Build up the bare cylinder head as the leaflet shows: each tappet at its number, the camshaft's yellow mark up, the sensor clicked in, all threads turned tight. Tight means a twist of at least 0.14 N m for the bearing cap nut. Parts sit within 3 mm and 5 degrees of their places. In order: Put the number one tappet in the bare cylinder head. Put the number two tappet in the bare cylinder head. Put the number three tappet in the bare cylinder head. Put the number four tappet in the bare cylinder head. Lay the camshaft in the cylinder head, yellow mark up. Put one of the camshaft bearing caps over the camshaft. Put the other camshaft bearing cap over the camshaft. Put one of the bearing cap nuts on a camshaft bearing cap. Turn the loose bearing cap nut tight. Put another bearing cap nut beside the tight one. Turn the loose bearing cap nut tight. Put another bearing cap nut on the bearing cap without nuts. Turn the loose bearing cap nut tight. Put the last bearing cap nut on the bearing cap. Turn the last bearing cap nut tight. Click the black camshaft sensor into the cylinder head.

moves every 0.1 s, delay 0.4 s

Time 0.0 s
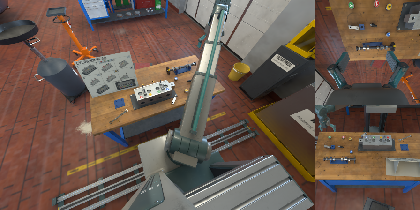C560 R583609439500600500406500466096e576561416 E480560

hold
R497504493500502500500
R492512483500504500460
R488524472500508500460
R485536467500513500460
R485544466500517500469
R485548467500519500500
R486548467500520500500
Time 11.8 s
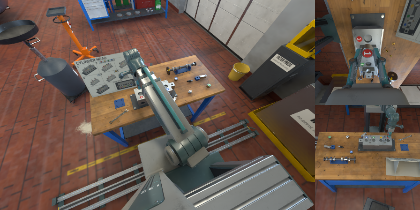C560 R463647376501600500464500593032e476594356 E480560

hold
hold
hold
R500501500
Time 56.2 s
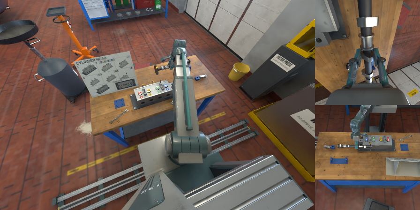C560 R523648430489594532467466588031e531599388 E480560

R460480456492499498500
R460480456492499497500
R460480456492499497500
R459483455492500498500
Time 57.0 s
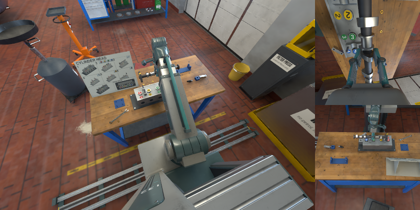C560 R494637399496599513465486593031e504588369 E480560

R486541485494500499500
R494537493
R498528497
R500514499
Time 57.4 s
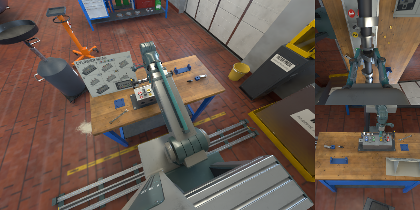C560 R482641385499600504465496594031e493589361 E480560

hold
hold
hold
hold
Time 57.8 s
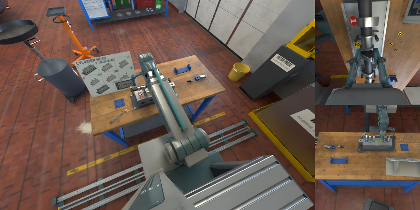C560 R479655382500600500465500594031e490601360 E480560

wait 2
R500498499
R500500499
R500502499500500499500
R501501499
R501501499
R501501499
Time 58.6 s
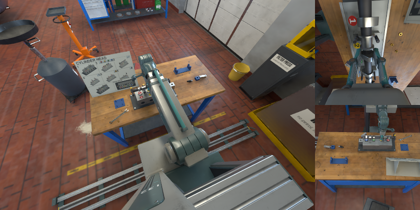C560 R479656383500600500465500594031e490603360 E480560

R500501499
R500501499
R500501500
R500501500
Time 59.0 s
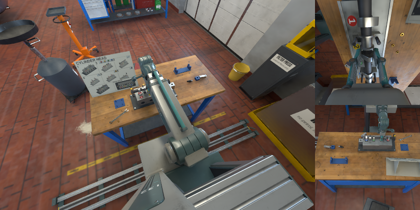C560 R479658383501600500465500594031e489605360 E480560

R500501500
R500501499
R500501499
R500501499
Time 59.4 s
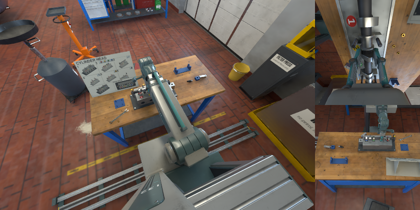C560 R479661382500600500465500594031e489607360 E480560

hold
hold
R500498500
R500501500500500500510
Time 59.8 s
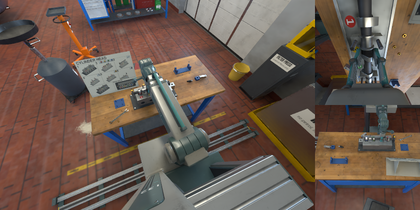C560 R479663382501600500465500594031e489609360 E480560

R500500500
hold
hold
R501497500
R502480500
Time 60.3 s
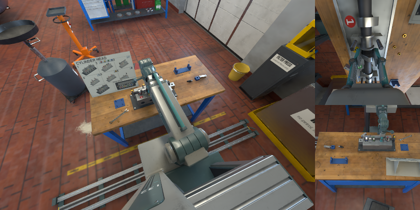C560 R479663383501600500465500594035e489609360 E480560

R506461502500500501497
R517450508
R530452514500501500500
R544467520500502500500
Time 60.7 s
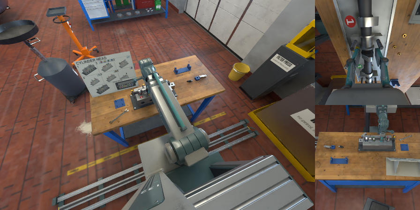C560 R479662383501600500465500594041e489608360 E480560

R554484524
R560498526499503500500
R561506528
R561510528500502499500
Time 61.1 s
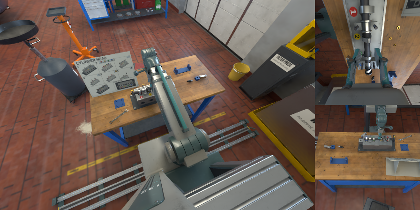C560 R486646386500600500466500594038e493597362 E480560

R561511528501502499500
R562511528501502499500
R562511528500503499500
R562511528
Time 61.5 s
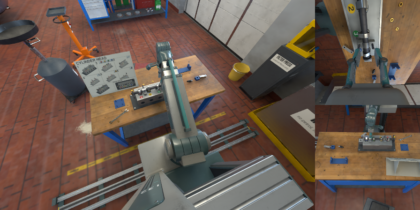C560 R506645395499600499468500595038e509594370 E480560

R561510528500502499500
R561510528501502499500
R561511528501502499500
R561511528500502499500
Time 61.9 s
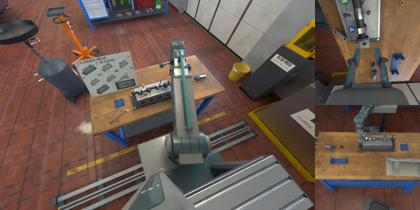C560 R528649405499600500471500596038e526597379 E480560

R561511528500502499500
R561510528500502499500
R561510528500503500500
R561510528
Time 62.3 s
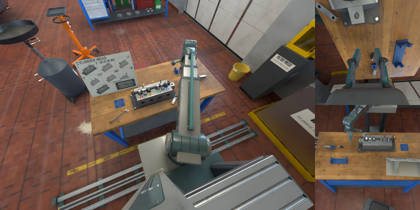C560 R550653415500600500473500596038e544599389 E480560

R561511528500502500500
R561511527500502499500
R560512527500502499500
R559516527500502499500
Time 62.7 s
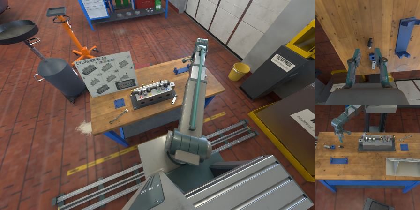C560 R571656425499600500476500597038e562602399 E480560

R555521525501502499500
R544527520
R531530513
R516523507500501500500
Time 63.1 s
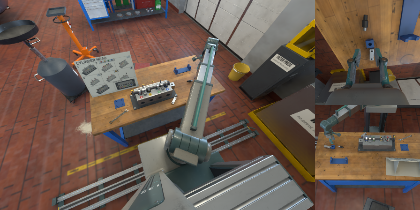C560 R592661434500600499478500598038e581605410 E480560

R507512503
hold
hold
hold
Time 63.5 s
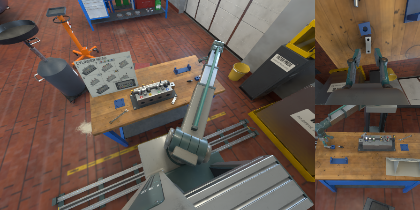C560 R607670441500600500480500598038e596613418 E480560

R500515501
R501528501
R501535502
R502529501
R501518500
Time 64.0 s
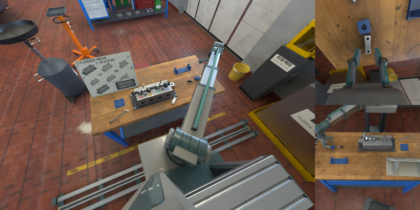C560 R608672441500600500481500598038e598615419 E480560

R500509500
hold
hold
R500500500500500500472
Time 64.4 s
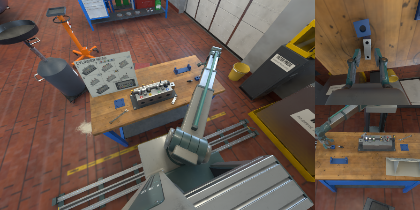C560 R609682442500600500481500598038e598624419 E480560

hold
hold
hold
hold
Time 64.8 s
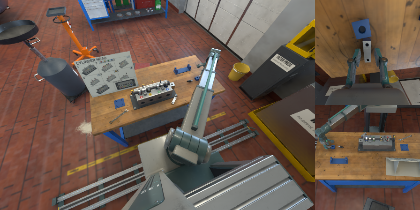C560 R609684442500600500481500598038e598626419 E480560

hold
hold
hold
R494482497500497500500
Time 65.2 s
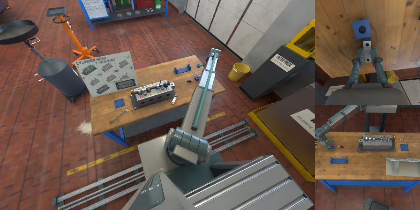C560 R609684442500600500481500598020e598626419 E480560

R487465494500492500500
R473456487500485500500
R461459481500478500500
R451468476500474500500
R446475474500472500500
